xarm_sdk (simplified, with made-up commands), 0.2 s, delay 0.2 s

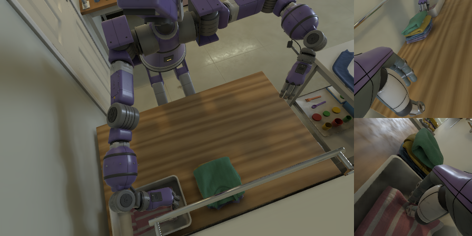R 680 -208 34, 21 15 -97, 0 99 16, 0, tips 17 44 122, 21 59 126, 4 57 126, -13 53 122. L 427 424 122, 11 -13 -98, -64 75 -17, 40, tips 15 -19 125, 21 -74 125, 4 -74 126, -12 -75 122. Base. Camera 811 -122 872, -50 6 -86, 31 94 -11
right.set_servo_cartesian([679.7, -207.9, 34.1, 170.8, 11.9, 178.3])
right.set_gripper_position(0)
right.move_thumb(17.1, 44.3, 121.9)
right.move_index(20.9, 58.9, 125.9)
right.move_middle(3.9, 56.8, 125.6)
right.move_ring(-12.6, 52.8, 122.0)
left.set_servo_cartesian([426.6, 424.5, 122.3, -170.0, 0.0, -139.6])
left.set_gripper_position(352)
left.move_thumb(14.7, -19.5, 124.6)
left.move_index(21.0, -74.4, 125.3)
left.move_middle(3.8, -74.2, 125.6)
left.move_ring(-12.5, -74.6, 121.6)
base.move(0.0, 0.0, 0.0)

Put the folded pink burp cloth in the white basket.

right.set_servo_cartesian([679.8, -208.4, 34.6, 170.9, 12.1, 178.5])
right.set_gripper_position(151)
right.move_thumb(14.9, 29.5, 124.3)
right.move_index(20.9, 60.9, 125.9)
right.move_middle(3.9, 61.8, 125.6)
right.move_ring(-12.6, 62.1, 121.7)
left.set_servo_cartesian([426.7, 424.7, 122.3, -170.0, 0.0, -139.6])
left.set_gripper_position(354)
left.move_thumb(14.9, -19.6, 124.7)
left.move_index(21.0, -74.2, 125.2)
left.move_ring(-12.4, -74.3, 121.6)
